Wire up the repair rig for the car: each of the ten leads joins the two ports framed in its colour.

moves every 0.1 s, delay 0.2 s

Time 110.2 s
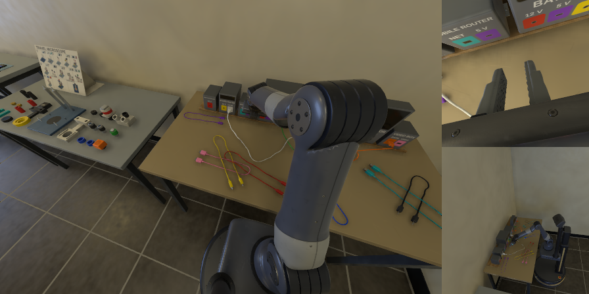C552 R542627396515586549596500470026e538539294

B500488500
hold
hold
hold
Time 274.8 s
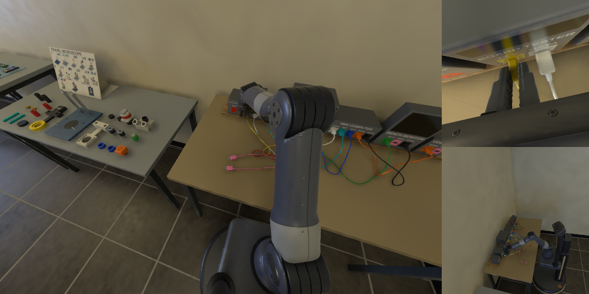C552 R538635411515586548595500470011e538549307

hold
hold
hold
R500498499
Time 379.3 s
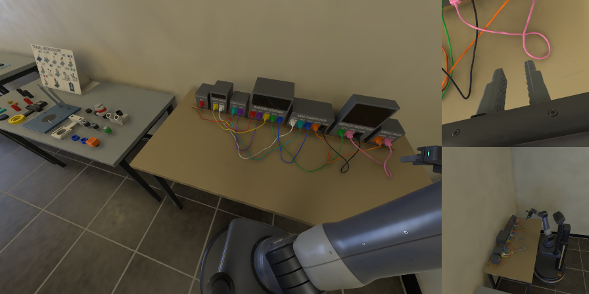C552 R668613320516587547595499469026e584537263

hold
hold
hold
hold
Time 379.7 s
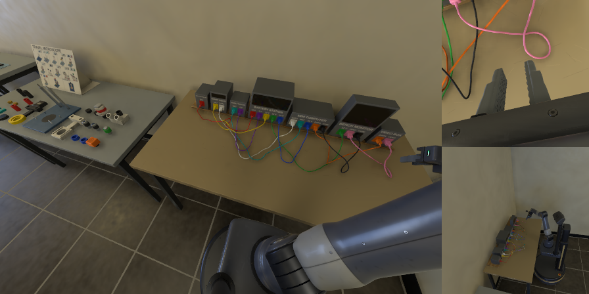C552 R668613320516587547595499469026e584537263

hold
hold
hold
hold
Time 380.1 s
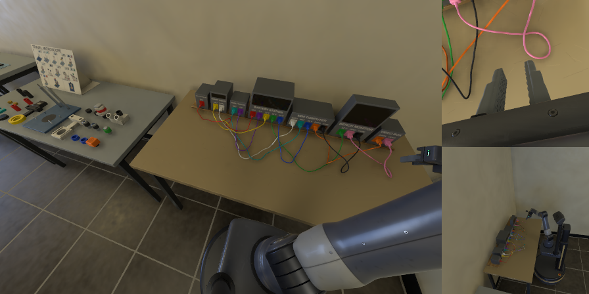C552 R668613320516587547595499469026e584537263

done
